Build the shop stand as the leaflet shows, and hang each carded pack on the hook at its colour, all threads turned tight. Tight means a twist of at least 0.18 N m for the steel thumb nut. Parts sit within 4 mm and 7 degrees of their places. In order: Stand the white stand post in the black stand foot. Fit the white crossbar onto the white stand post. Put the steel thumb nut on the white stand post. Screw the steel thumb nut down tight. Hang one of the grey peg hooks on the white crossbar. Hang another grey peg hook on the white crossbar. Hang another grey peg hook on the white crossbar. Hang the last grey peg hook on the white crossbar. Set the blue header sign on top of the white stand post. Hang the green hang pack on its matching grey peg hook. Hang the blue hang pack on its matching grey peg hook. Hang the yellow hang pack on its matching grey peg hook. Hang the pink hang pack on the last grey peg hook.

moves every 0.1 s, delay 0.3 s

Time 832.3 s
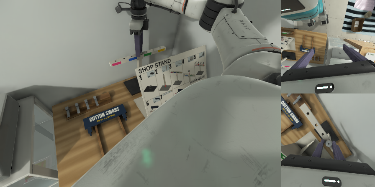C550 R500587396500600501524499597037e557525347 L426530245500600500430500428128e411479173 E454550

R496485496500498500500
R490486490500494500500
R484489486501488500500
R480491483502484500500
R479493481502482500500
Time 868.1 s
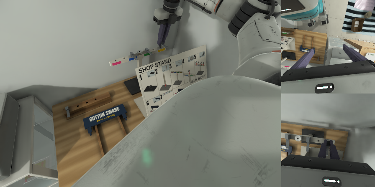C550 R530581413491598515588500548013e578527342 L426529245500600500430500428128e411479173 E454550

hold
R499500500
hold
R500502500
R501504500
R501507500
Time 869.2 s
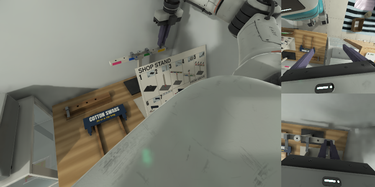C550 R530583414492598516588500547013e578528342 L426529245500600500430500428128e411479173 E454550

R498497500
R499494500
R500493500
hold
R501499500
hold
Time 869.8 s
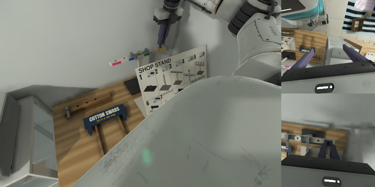C550 R530581413491598516588500548013e578527342 L426529245500600500430500428128e411479173 E454550

R500500500
hold
R499500500
R499500500
R499500500
R499500500
hold
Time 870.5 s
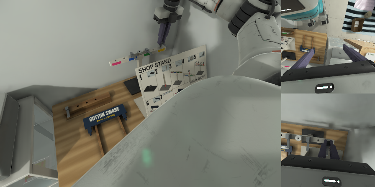C550 R530580413491598516588500548013e578527342 L426529245500600500430500428128e411479173 E454550

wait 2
R499501500
R498502499
R499504499
R500505500
R500506500
R500505500
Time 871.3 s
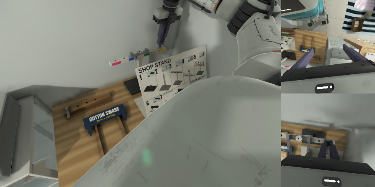C550 R529581413491598516588500548013e578528342 L426529245500600500430500428128e411479173 E454550

R500504500
hold
hold
R499500500e500495499
R499496500e499496500
R500494500e499497500
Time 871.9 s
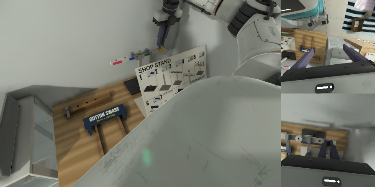C550 R529583413491598516588500548013e578528342 L426530245500600500430500428128e411479173 E454550

R501494500
hold
hold
hold
hold
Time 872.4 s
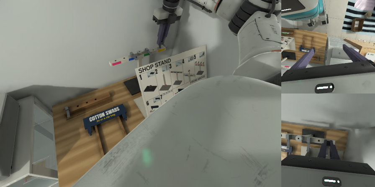C550 R530580413491598516588500548013e578526342 L426530245500600500430500428128e411479173 E454550

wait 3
R501502500
R501504501
R501506501
R500508501
hold
hold
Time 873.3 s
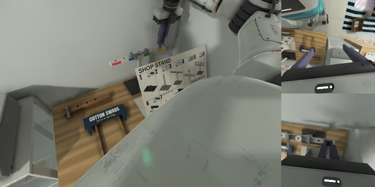C550 R530582414491598516588500548013e578527342 L426529245500600500430500428128e411479173 E454550

hold
R500500499
R500496499
R500494500
R499493501
hold
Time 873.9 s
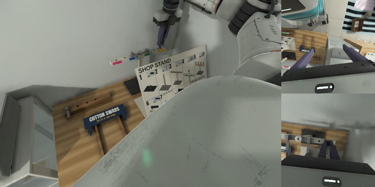C550 R530582413491598516588500548013e578527342 L426530245500600500430500428128e411479173 E454550

R500499500
hold
hold
R501501499
R501502498
R501504499
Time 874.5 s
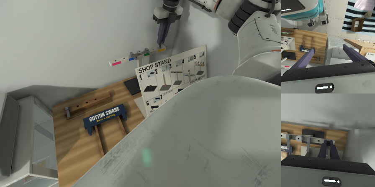C550 R530580414491598516588500548013e578526342 L426529245500600500430500428128e411479173 E454550

R500505499
R500506500
R500505500
R500504500
hold
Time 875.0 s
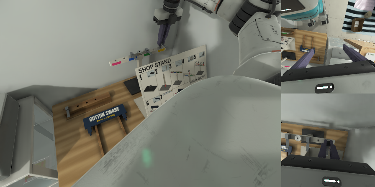C550 R530582413491598516588500548013e579527342 L426529245500600500430500428128e411479173 E454550

hold
R500500500
R500496500
R500494500
R500493500
hold
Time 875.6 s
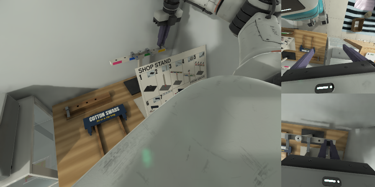C550 R530582413491598516588500548013e579527342 L426530245500600500430500428128e411479173 E454550

hold
hold
R500501501
R500502502
R500504502
R500505501
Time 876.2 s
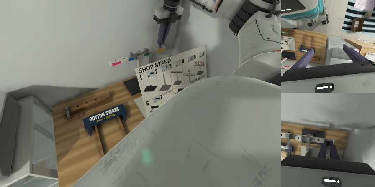C550 R530580413491598516588500548013e578527342 L426529245500600500430500428128e411479173 E454550

R500505500
R500505500
R500504500
hold
hold
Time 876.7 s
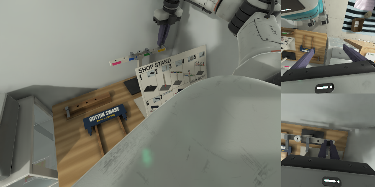C550 R530583414491598516588500548013e578527342 L426529245500600500430500428128e411479173 E454550

R499500499
R499497499
R500494500
R500493501
hold
R500499500
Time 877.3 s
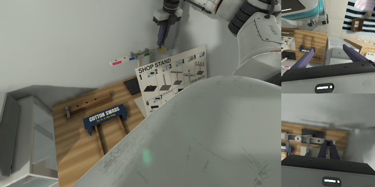C550 R530582414491598515588500548013e578527342 L426530245500600500430500428128e411479173 E454550

hold
hold
R500500499
R499501498
R499503498
R500505498
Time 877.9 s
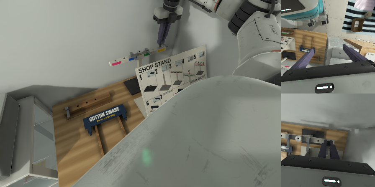C550 R530581414491598516588500548013e578527342 L426529245500600500430500428128e411479173 E454550

R500506499
R500506500
R500504500
hold
hold
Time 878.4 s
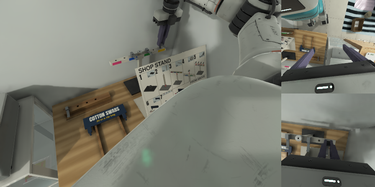C550 R530583413491598516588500548013e579527342 L426529245500600500430500428128e411479173 E454550

R500500500
R500497500
R500494500
R500493500
hold
hold
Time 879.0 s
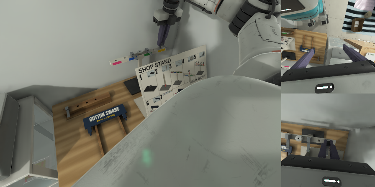C550 R530582413491598515588500548013e579527342 L426529245500600500430500428128e411479173 E454550

hold
R501500501
R502501501
R501504500
R501506500
R500506500
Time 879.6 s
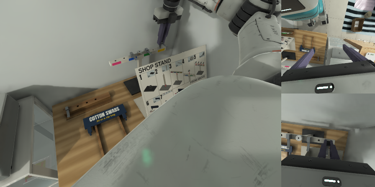C550 R530581413491598516588500548013e578527342 L426529245500600500430500428128e411479173 E454550

R500505500
R500503500
hold
hold
R500503500
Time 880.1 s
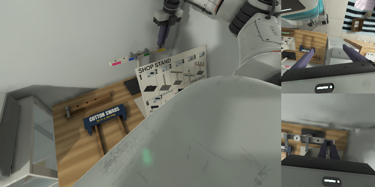C550 R530583413491598516588500548013e579528342 L426529245500600500430500428128e411479173 E454550

R500506500
R499507501
R499506501
hold
hold
